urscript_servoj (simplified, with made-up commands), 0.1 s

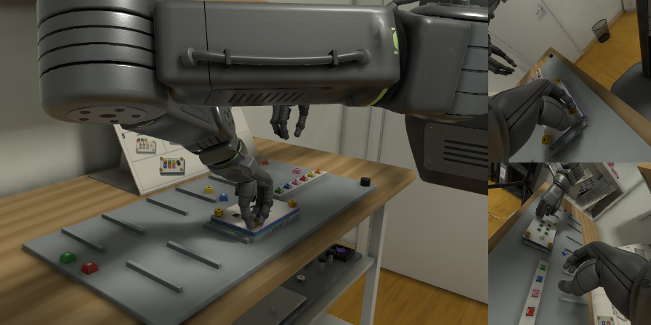R joints 103 59 -108 121 100 -44 -13, 442 -128 139, 0 0 -100, 35 94 0, 21, tips 12 22 105, 20 56 105, 5 56 105, -8 34 56, -18 33 50. L joints 95 58 -118 127 102 -38 -40, 355 117 48, 0 0 -100, 9 100 0, 7, tips 17 -28 104, 18 -50 105, 3 -44 105, -9 -35 52, -18 -34 46. Torso joints 670. Base. Camera -41 673 361, 58 -76 -30, -79 -61 3
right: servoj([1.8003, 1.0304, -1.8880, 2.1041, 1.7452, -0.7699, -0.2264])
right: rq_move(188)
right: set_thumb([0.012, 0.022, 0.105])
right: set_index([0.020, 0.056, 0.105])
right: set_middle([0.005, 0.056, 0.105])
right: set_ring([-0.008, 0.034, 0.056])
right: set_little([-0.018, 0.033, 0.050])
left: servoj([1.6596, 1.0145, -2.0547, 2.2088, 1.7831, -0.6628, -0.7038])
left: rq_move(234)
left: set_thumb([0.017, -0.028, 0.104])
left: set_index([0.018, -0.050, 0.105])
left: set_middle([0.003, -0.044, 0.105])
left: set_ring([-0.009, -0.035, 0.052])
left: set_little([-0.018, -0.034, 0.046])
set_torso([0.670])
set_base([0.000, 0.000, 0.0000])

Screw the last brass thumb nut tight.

right: rq_move(189)
left: rq_move(255)
left: set_thumb([0.013, -0.037, 0.102])
left: set_index([0.017, -0.042, 0.103])
left: set_middle([0.004, -0.042, 0.104])
set_base([0.000, 0.000, -0.0004])
